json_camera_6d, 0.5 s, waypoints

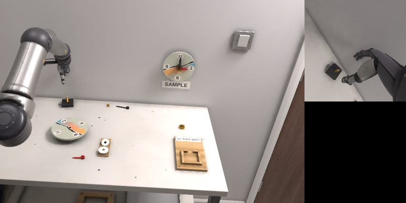R -417 -111 1373, -6 84 53, -22 -53 82, 67, tips 13 0 104, 20 79 105, 5 79 105, -8 34 56. Base. Camera 830, 6 -84 -54
{"arm": {"position": [-0.417, -0.111, 1.373], "rotation": [-0.974, 0.066, -0.218, -0.219, -0.534, 0.817], "gripper": 0.067, "thumb": [0.013, 0.000, 0.104], "index": [0.020, 0.079, 0.105], "middle": [0.005, 0.079, 0.105], "ring": [-0.008, 0.034, 0.056]}, "base": [0.000, 0.000, 0.000]}

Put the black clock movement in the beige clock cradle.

{"arm": {"position": [-0.415, -0.063, 1.416], "rotation": [-0.975, 0.063, -0.214, -0.214, -0.536, 0.817], "gripper": 0.067, "thumb": [0.013, 0.000, 0.105], "index": [0.020, 0.079, 0.105], "middle": [0.005, 0.079, 0.105], "ring": [-0.008, 0.034, 0.056]}, "base": [0.000, 0.000, -0.001]}
